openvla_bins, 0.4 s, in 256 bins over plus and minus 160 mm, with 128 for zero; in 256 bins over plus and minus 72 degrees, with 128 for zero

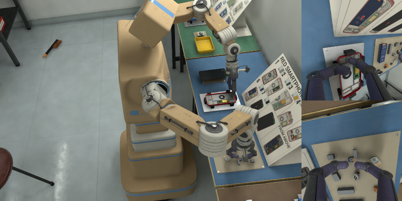R 397 254 1291, 13 64 76, -98 0 18, 12, tips 0 -15 129, 0 14 129. L 419 -31 1491, 12 92 37, 4 37 -93, 0, tips 0 -1 146, 0 -11 109. Base. Camera 1201, -9 -64 -77

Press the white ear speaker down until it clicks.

128 132 133 128 128 128 33 128 127 129 128 130 129 128 130 131 128 128 128 0 128 128 128 128 128 128 128 128 128
